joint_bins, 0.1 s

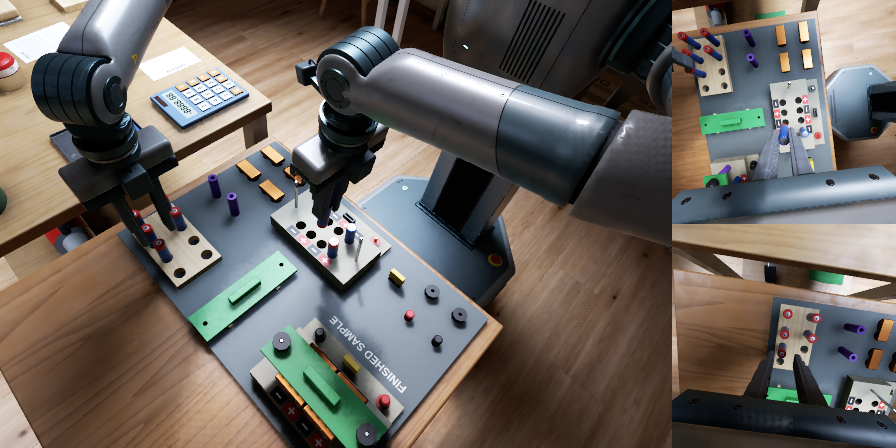R joints 96 21 -104 63 -78 81 -52, 760 -166 108, 0 3 -100, -100 -3 0, 34. L joints 104 20 -101 106 -78 75 -5, 547 2 160, 0 -11 -99, -100 -3 1, 17. Torso joints 578. Camera 825 264 662, -44 -37 -82, -73 68 8

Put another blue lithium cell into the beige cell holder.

127 128 128 129 128 127 128 67 128 127 126 127 128 127 126 0 129
